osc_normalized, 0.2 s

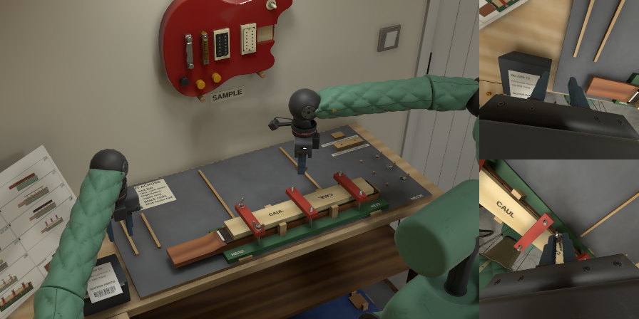R 692 -36 153, 0 0 -100, 87 -50 0, 13. L 677 508 133, 0 0 -100, -1 -100 0, 38. Base. Camera -478 721 1150, 74 -35 -57, -44 -90 -1

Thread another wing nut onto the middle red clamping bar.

[-0.043, 0.120, 0.011, 0.000, -0.013, 0.273, 1.00, 0.000, 0.000, 0.000, 0.000, 0.000, 0.000, 0.31, 0.000, 0.000, 0.000]
